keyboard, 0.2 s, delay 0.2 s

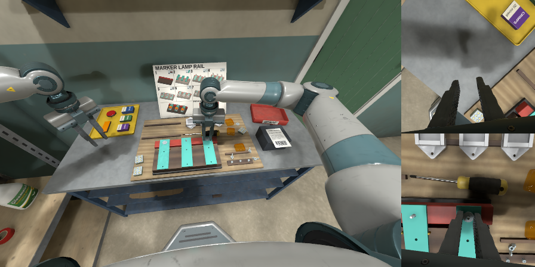R 34 511 417, 0 100 0, 100 0 -2, 20. L -416 431 340, 0 100 0, 53 0 85, 33. Base. Camera 579, 0 76 66, 100 0 0

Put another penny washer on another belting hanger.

R> x2
